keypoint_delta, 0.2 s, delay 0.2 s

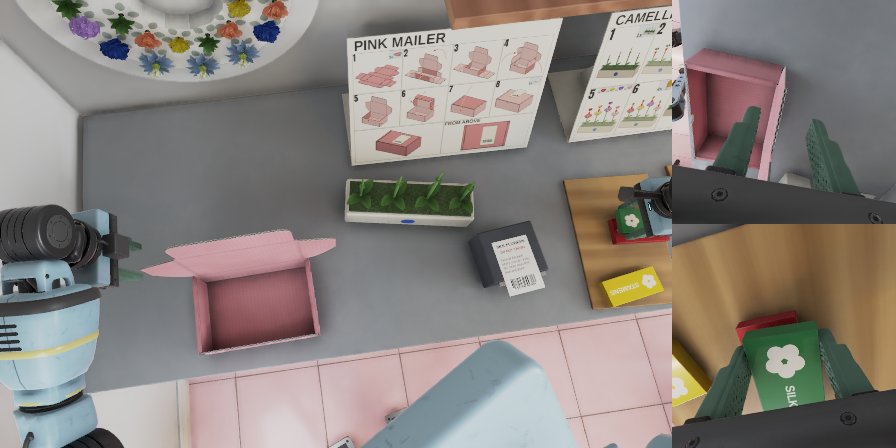R 640 961 279, 1 100 -1, -6 1 100, 55. L -336 764 150, 18 98 3, -15 0 99, 41. Base. Camera 1015, 0 96 27, 100 0 0

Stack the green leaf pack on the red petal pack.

R501517495501499484499501514 L500500500 B500500500
